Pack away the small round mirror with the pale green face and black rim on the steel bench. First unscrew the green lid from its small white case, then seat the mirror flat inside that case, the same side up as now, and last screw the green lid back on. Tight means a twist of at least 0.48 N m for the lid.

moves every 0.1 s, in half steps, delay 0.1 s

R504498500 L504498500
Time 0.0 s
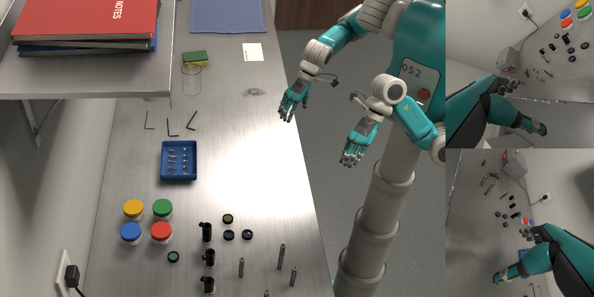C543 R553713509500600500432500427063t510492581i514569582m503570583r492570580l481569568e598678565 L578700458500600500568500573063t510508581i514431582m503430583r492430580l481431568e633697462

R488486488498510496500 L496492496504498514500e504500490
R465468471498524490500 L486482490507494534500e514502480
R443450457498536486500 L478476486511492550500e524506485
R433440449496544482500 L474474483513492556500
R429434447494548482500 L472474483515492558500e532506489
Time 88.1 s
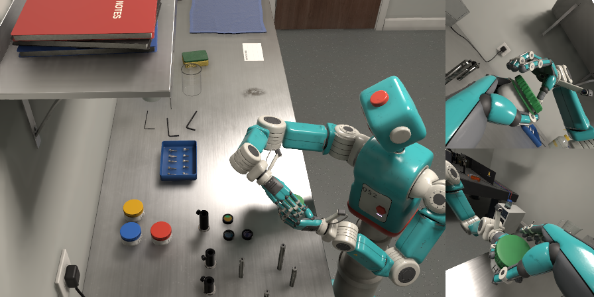C543 R549740454556582503543474414063t510492581i514570582m502570583r492570580l481569568e538734513 L547743456444461574580501561040t509492583i514438584m503447584r491445581l481443572e624789441

hold
hold
Rt500507501i500494501m500495500r500495500l500496502
Rt500508501i500492501
Ri500493501m500495500r500495500
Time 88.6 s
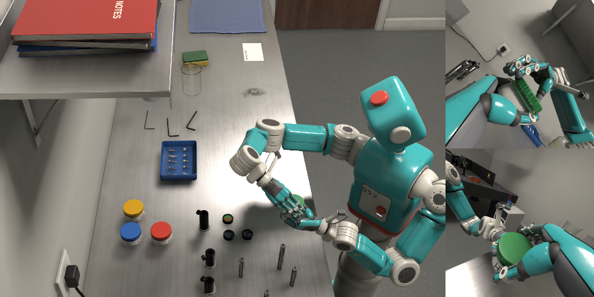C543 R549741454557582503543472414062t510496582i514567582m503568583r492568580l481567569e538737514 L547743456444461574580501561040t509492583i514438584m503447584r491445581l481443572e624789441

Rt499505500i500494500m500495500r500495500
Rt499505500i500495500m500495500r500495500l501496502
Rt500505500i500501500m500495500r500495500l501488503 Lt503467492r501503500
Rt500499500i500501500m500495500r500495500l500490502
Rt500501500i500499500m501500500r500495500l500497501
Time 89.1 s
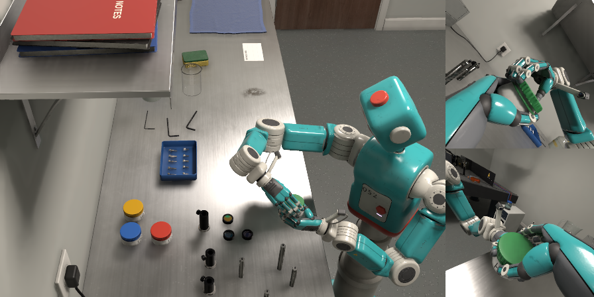C543 R549741454557582503543473414051t510501582i514562583m502561583r492559580l482555572e538737514 L547743456444461574580501561040t509492583i514438584m503447584r491445581l481443572e624789441

Rt500508500i500494500m500498500l500502500
Rt500516500i500491501m500496500
Rt501521498i500489500m500494499
Rt501519498
Rt501519498i500489500m500494499r500499500l500499500
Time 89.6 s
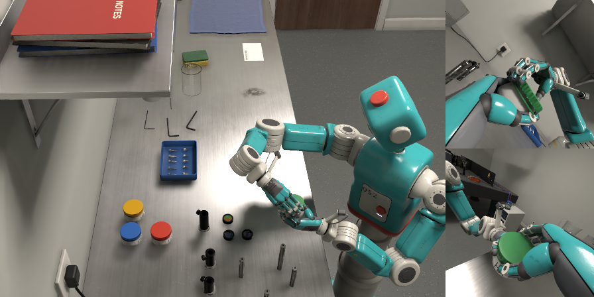C543 R549741454557582503543473414047t510503582i514560583m502560583r492556580l482557572e538737514 L547743456444461574580501561040t509492583i514438584m503447584r491445581l481443572e624789441

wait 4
R502498498
hold
Lt503467492r500502500
hold
hold
Lt501483498i500509501m500509498r500501500
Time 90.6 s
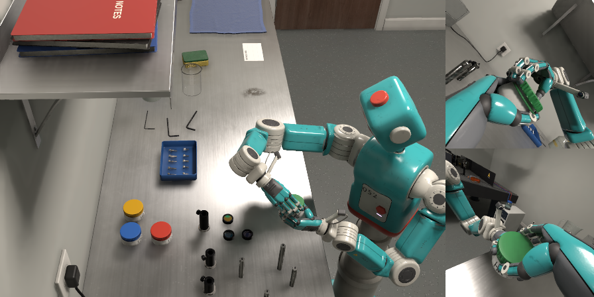C543 R549741454557582503543473414047t511503582i514560583m502559582r492555580l482556572e538737513 L547743456445461574580501560040t510492583i514438584m502447584r491445581l481443572e624789441

Rt498519498i499489500m501495500 Lt499500500i500501500m500501500r501500500
Lt500502500i500498500m500498500r500498500l500498500
Lt500503501i500498500m500496500r500495500l500496499
Lt500508500i500498500m500486498r500485499l500490496
Lt499510498i500499499m501481497r500487499l500491496
R504498500 Lt499510497i499499500m500486498
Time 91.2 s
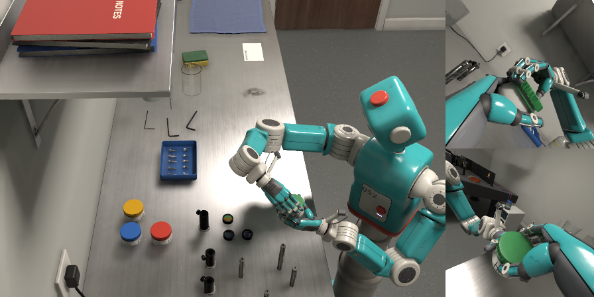C543 R549741454557582503543473414047t510503582i514560583m503560583r492555580l482556572e538737513 L547743456445461574580501561061t510503583i514431582m502433583r491432581l481434569e624789441

Lt499508497m500496499r501498500
L512498492t500503499i499499499
R504498500 L525498475
Rt501518498r500497500 L537498457t500498501i500499500
L541498449m500501500
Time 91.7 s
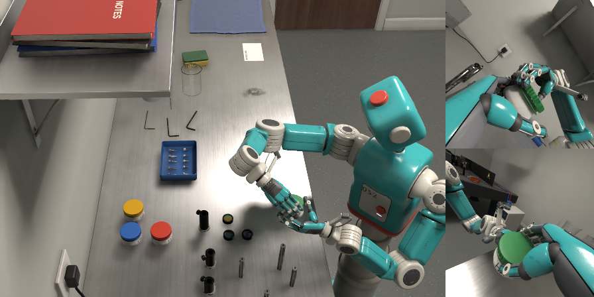C543 R549741454557582503543472414047t509504582i514560583m503560583r492555580l482557572e538736513 L550743453444461574580501560063t510509581i513431582m503429582r492430581l481432568e626789439

R500490502 L541496451
R496474504500506500500 L539498455
R478474510500520500500 L531498467i500501500
R452490517500542500500 L516498484
R430504523502560500500
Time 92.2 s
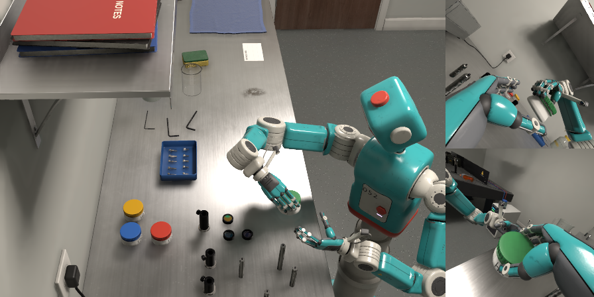C543 R545738455558582497534473410047t510503582i514560583m503560583r492554580l482556572e538735514 L559743441444461574580501561063t510508581i514430582m503430582r492430581l481432568e638784427

R417512526502568500500t502519498r500498500
R415514526502570500500
R417516524502572500500
R417516524504572500500
R417514524502572500500e509498532
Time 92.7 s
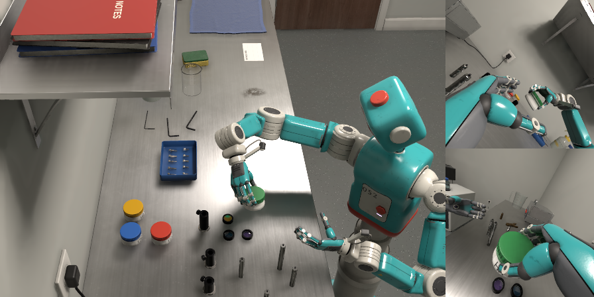C543 R522741460546582465475474407047t510503582i514560583m503560583r491554580l482556572e539737527 L559743441445461574580501561063t510508581i514430582m503430582r492430581l481432568e639784426

R418514522502572500500
R418514522502570500500
R418516522504570500500
R418516522502572500500
R420514520502572500500
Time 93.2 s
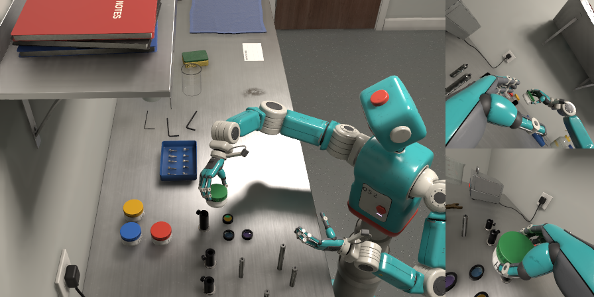C543 R497746466514583446420477444047t511503582i514560583m503560583r491554580l482556572e541738534 L559743441444461574580501561063t510508581i514430582m503430582r492430581l481432568e639783426

R420514520502572500500
R420514518504572500500
R420514518504572500500
R422520518502570500500
R424530516502568498500
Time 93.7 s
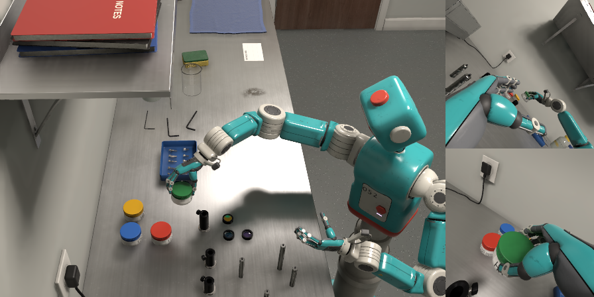C543 R476750471483584448403478497047t511504582i514560583m503560583r491554580l482556572e539736528 L559743441444461574580501561063t510508581i514430582m503430582r492430581l481432568e639783426

R440546513502556498500
R466566507502534500500
R488570504502516500500e497524472
R502562502e498520486
R506546502t500519498r501499500
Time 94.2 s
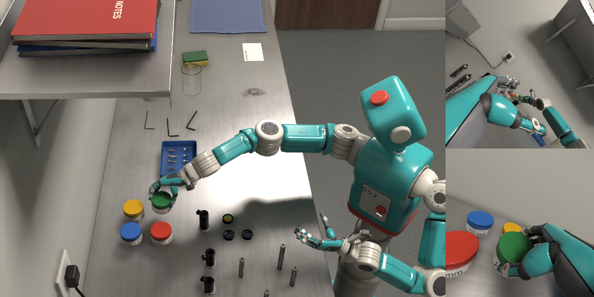C543 R463764474467585458407478529047t511503582i514560583m503560583r491554580l482556572e538739514 L558743441444461574580501561063t510508581i514430582m503430582r492430581l481432568e639783426

R508534502
R508522500
hold
hold
L504498502
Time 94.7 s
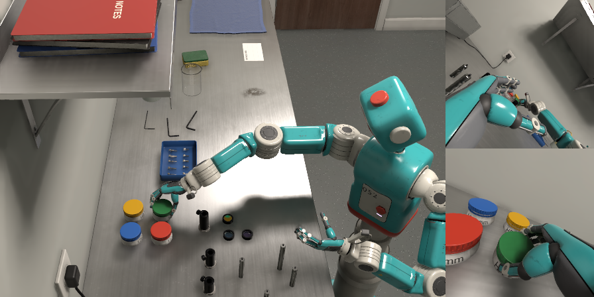C543 R464771474467585458407478529046t510504582i514560583m503560583r492555580l482556572e537742514 L559743441445461574580501561063t510508581i514430582m503430582r492430581l481432568e639784426

hold
Rt500514499i499491500m500496500r500498500
Rt500505500i500497500m500499500r500499500
Rt500499500i500501500m500501500r500501500l500501500
Rt500497500i500503500m500503500r500504500
Rt500495500i500505500m500505500r500506500l500505499
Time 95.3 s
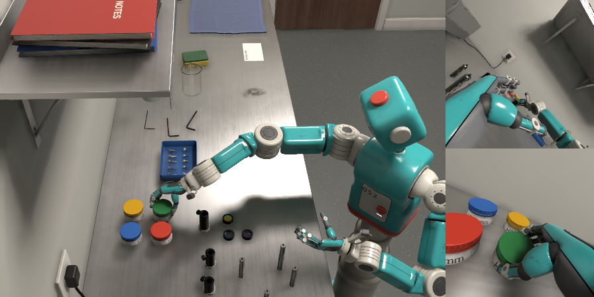C543 R464771474467585458407479529050t511502582i514562582m503561583r492555580l482557572e537742514 L559743441444461574580501561063t510508581i514430582m503430582r492430581l481432568e639784426

Rt500489499i500507500m500509500r500512500l500511496
R506498502t500492499
Rm500504500r500507500l500507497
Rr500504500
hold
Rt499500500
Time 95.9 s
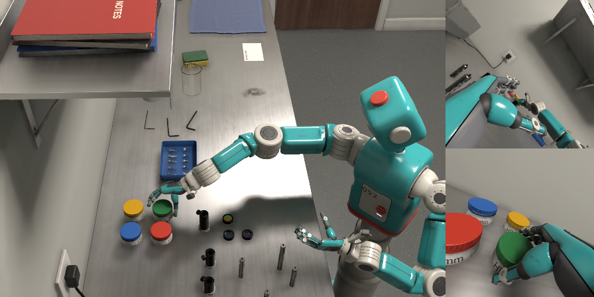C543 R463771474467585458407479529063t511492581i514569582m503570583r492570580l482568568e537742514 L559743441444461574580501561063t510508581i514430582m503430582r492430581l481432568e639784426

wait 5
R506494500
R506472500
R508446502
R518430504
R530426509
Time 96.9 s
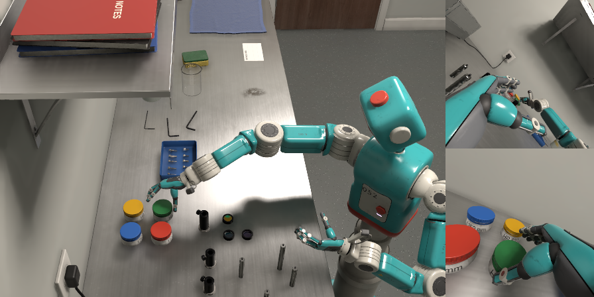C543 R464764474467585458407479529063t510492581i514569582m503570583r492570580l482568568e537740514 L559743441445461574580501561063t510508581i514430582m503430582r492430581l481432568e639784426

R552424515
R570424521
R574432524
R564446519
R540468511
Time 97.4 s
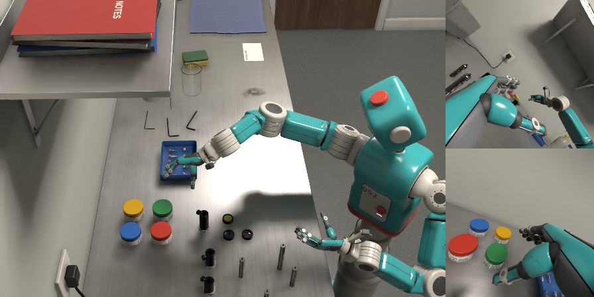C543 R477746478467585458407478529063t510492581i514569582m503570583r492570580l482568568e540734527 L559743441445461574580501560063t510508581i514430582m503430582r492430581l481432568e639784426

hold
hold
hold
hold
hold
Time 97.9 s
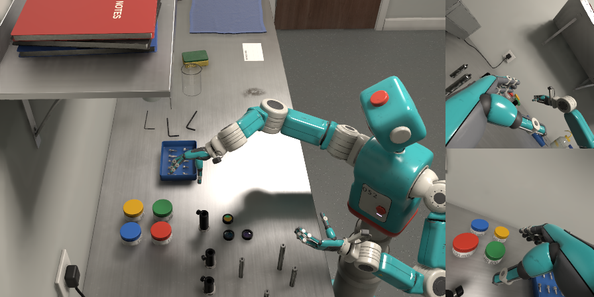C543 R480743479467585458407479529063t510492581i514569582m503570583r492570580l482568568e540733530 L559743441444461574580501561063t510508581i514430582m503430582r492430581l481432568e639784426

hold
hold
hold
hold
hold
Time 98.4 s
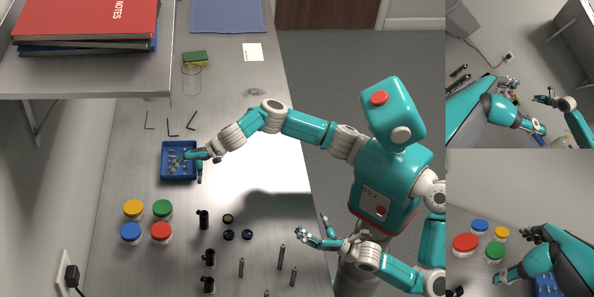C543 R480743479467585458407479529063t510492581i514569582m503570583r492570580l482568568e541733530 L559743441445461574580501561063t510508581i514430582m503430582r492430581l481432568e639784426

done
